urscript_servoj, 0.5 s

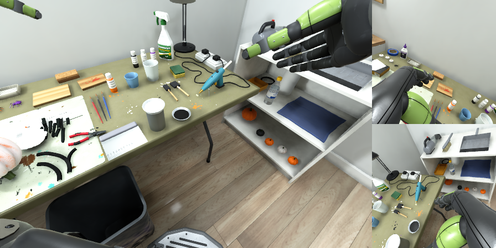R joints 121 44 -67 127 -93 93 -34, 383 -63 385, 33 72 -61, 79 -57 -23, 96, tips 15 -12 123, 21 106 124, 4 106 125, -13 107 122, -28 104 102. L joints 31 127 11 130 82 -81 141, 368 399 427, 82 -6 -57, -9 -100 -3, 96, tips 15 12 123, 21 -106 124, 4 -106 125, -13 -107 122, -28 -104 102. Torso joints 266. Camera 97 16 494, 66 13 -74, 20 -98 0
servoj([2.1133, 0.7610, -1.1703, 2.2178, -1.6185, 1.6173, -0.6007]) # right
rq_move(0) # right
set_thumb([0.015, -0.012, 0.123]) # right
set_index([0.021, 0.106, 0.124]) # right
set_middle([0.004, 0.106, 0.125]) # right
set_ring([-0.013, 0.107, 0.122]) # right
set_little([-0.028, 0.104, 0.102]) # right
servoj([0.5473, 2.2150, 0.1870, 2.2667, 1.4393, -1.4152, 2.4601]) # left
rq_move(0) # left
set_thumb([0.015, 0.012, 0.123]) # left
set_index([0.021, -0.106, 0.124]) # left
set_middle([0.004, -0.106, 0.125]) # left
set_ring([-0.013, -0.107, 0.122]) # left
set_little([-0.028, -0.104, 0.102]) # left
set_torso([0.266])

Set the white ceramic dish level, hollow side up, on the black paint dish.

servoj([2.1130, 0.7617, -1.1705, 2.2195, -1.6192, 1.6173, -0.6001]) # right
servoj([0.5688, 2.1821, 0.1534, 2.2547, 1.4421, -1.4064, 2.3724]) # left
